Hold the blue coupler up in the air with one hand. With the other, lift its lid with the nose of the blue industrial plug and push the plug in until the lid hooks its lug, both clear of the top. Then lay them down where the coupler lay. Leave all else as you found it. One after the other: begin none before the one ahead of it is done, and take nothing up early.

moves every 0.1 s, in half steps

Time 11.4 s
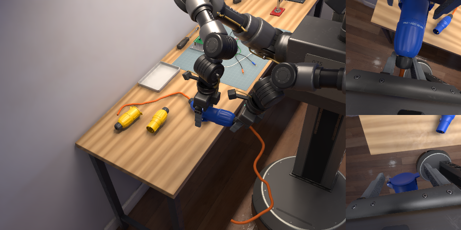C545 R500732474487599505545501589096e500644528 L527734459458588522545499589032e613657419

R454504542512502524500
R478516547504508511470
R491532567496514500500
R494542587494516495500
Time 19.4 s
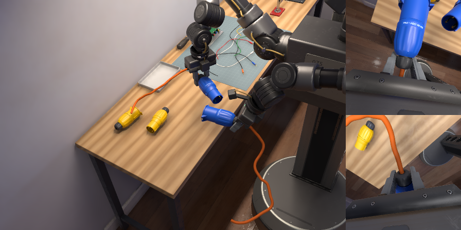C545 R502734519499600498591502542032e513643580 L527734460458588522545499589032e613657419

hold
hold
hold
hold
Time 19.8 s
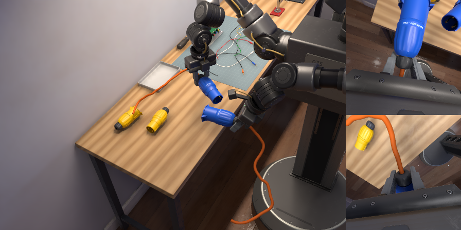C545 R502734519499600498591502542032e513643580 L527734459458588522545499589032e613657419

hold
hold
hold
hold
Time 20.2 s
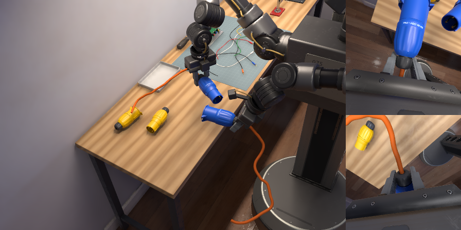C545 R502734519499600498591502542032e513643580 L527734459458588522545499589032e613657419

hold
hold
hold
R502496496491500495500
